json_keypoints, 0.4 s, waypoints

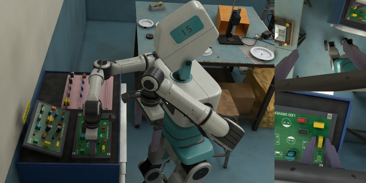R 495 26 27, 0 0 -100, 38 92 0, 26. L 364 259 321, 0 0 -100, 0 -100 0, 128. Base. Camera 763 949 1202, -34 -68 -65, -91 40 7
{"right": {"points": [495.0, 25.6, 147.2, 486.1, 4.7, 27.2, 503.6, 46.9, 27.2]}, "left": {"points": [364.3, 259.0, 441.5, 364.5, 184.7, 321.7, 364.2, 332.7, 321.3]}, "base": [0.0, 0.0, 0.000]}

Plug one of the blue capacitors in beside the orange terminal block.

{"right": {"points": [494.8, 22.4, 172.0, 485.8, 1.6, 52.0, 503.2, 43.8, 52.0]}, "left": {"points": [364.5, 258.9, 441.9, 364.7, 184.7, 322.0, 364.3, 332.7, 321.7]}, "base": [-0.3, 0.0, 0.000]}
